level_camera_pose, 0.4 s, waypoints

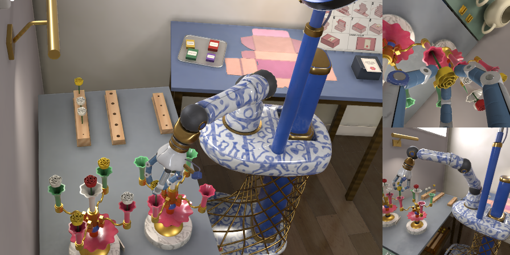R 9 1128 967, -34 92 -19, -86 -38 -35, 32, tips 0 -24 146, 20 11 147, -22 12 147. Base. Camera 1489, 7 68 73, 100 -10 0
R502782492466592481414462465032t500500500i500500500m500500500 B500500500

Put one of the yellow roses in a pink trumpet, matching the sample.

R502790491465592481415461466028t500503499i499499499m502499500
